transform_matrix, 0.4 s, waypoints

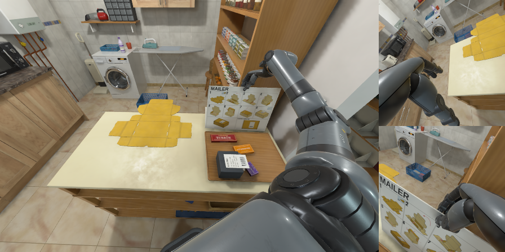R 598 -635 1129, 9 34 -94, 94 -33 -3, 0, tips 18 40 123, 24 57 123, 6 52 125, -13 49 120. L 456 346 1250, 0 0 -100, -100 0 0, 96, tips 17 13 122, 29 -106 123, 6 -107 125, -18 -107 121. Base. Head -26 45. Camera 123 -36 1502, 63 -31 -71, -44 -90 0
right matrix: 0.324 0.942 0.087 0.598 0.878 -0.334 0.342 -0.635 0.352 -0.035 -0.936 1.129; gripper: 0.000; thumb: 0.018 0.040 0.123; index: 0.024 0.057 0.123; middle: 0.006 0.052 0.125; ring: -0.013 0.049 0.120
left matrix: 0.000 -1.000 0.000 0.456 -1.000 0.000 0.000 0.346 0.000 0.000 -1.000 1.250; gripper: 0.096; thumb: 0.017 0.013 0.122; index: 0.029 -0.106 0.123; middle: 0.006 -0.107 0.125; ring: -0.018 -0.107 0.121
base: 0.000 0.000 0.000
head: -0.455 0.787

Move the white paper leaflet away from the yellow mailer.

right matrix: 0.312 0.943 0.119 0.623 0.884 -0.334 0.329 -0.648 0.349 0.002 -0.937 1.119; thumb: 0.019 0.055 0.117; index: 0.024 0.050 0.121; middle: 0.006 0.046 0.121; ring: -0.013 0.048 0.120
head: -0.453 0.787
